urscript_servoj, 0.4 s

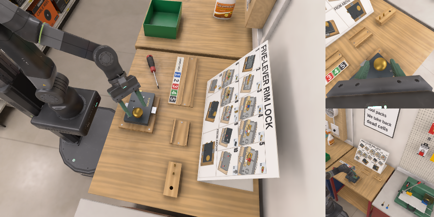R joints -11 9 113 -43 42 -100, 486 -68 1002, 45 -38 -81, -65 -76 0, 60. Torso joints 367. Base. Camera 681 -398 1672, -12 46 -88, 98 18 -4
servoj([-0.1970, 0.1630, 1.9689, -0.7524, 0.7390, -1.7390])
rq_move(116)
set_torso([0.367])
set_base([0.000, 0.000, 0.0000])

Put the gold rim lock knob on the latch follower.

servoj([-0.2901, 0.0474, 1.9074, -0.6590, 0.9315, -1.8146])
rq_move(23)
set_base([0.000, 0.000, 0.0002])
